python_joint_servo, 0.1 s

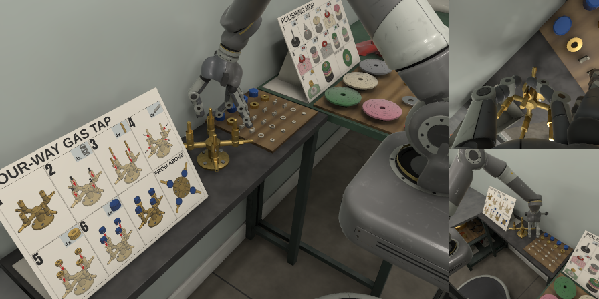R joints 0 40 -20 102 -118 -47 -85, 659 -78 104, 24 24 -94, -67 -66 -34, 8, tips 0 -17 176, 30 123 158, 0 15 178, -30 123 159. Torso joints 755. Base. Camera 8 666 727, 49 -62 -61, -79 -62 0
arm.servo_j([-0.004, 0.695, -0.347, 1.780, -2.064, -0.823, -1.486])
arm.gripper.move(0.008)
arm.move_thumb(0.000, -0.017, 0.176)
arm.move_index(0.030, 0.123, 0.158)
arm.move_middle(0.000, 0.015, 0.178)
arm.move_ring(-0.030, 0.123, 0.159)
torso.move(0.755)
base.move(0.000, 0.000, 0.000)

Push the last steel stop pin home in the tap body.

arm.servo_j([-0.006, 0.694, -0.349, 1.775, -2.066, -0.826, -1.479])
arm.move_index(0.030, 0.124, 0.157)
arm.move_ring(-0.030, 0.125, 0.156)
